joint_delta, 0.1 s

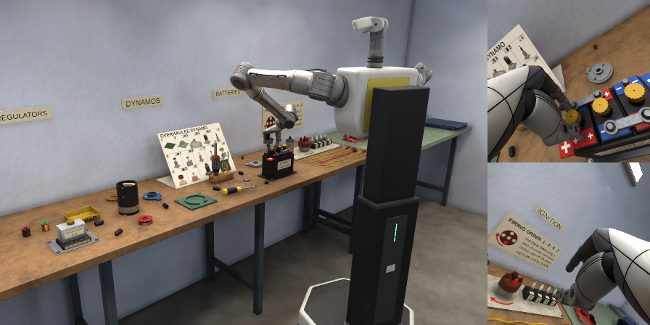R joints 74 73 -123 130 -33 -85 133, 586 -276 1092, 70 -5 -72, 71 -5 70, 18, tips 15 26 134, 16 75 135, 7 46 79, -11 43 71. L joints 85 53 -120 127 34 -77 142, 567 206 966, 0 0 -100, -87 -50 0, 9, tips 16 -32 133, 17 -68 135, 7 -47 78, -11 -44 69. Torso joints 847. Base. Camera -1278 1157 1538, 88 -37 -30, -39 -92 1

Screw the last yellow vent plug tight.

R500500500500500500500499t500500500i500499500m500500500r500500500 L499516487504454535455491t501484496i503519493m500500497r500500497 B500500500
